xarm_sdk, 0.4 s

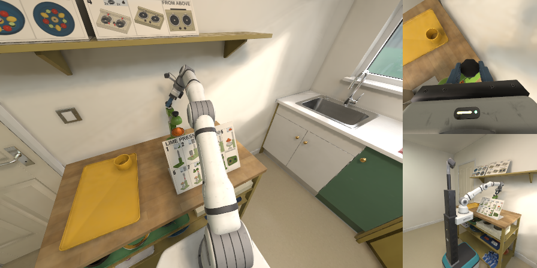R 816 -71 321, 29 50 -81, 87 -49 0, 41. Base. Camera 1 111 726, 69 -35 -63, -46 -89 0
arm.set_servo_cartesian([816.4, -71.3, 320.8, 179.9, -35.5, 60.4])
arm.set_gripper_position(313)
base.move(0.0, 0.0, 0.0)

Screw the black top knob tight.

arm.set_servo_cartesian([815.8, -72.0, 318.7, 180.2, -35.2, 32.4])
arm.set_gripper_position(282)
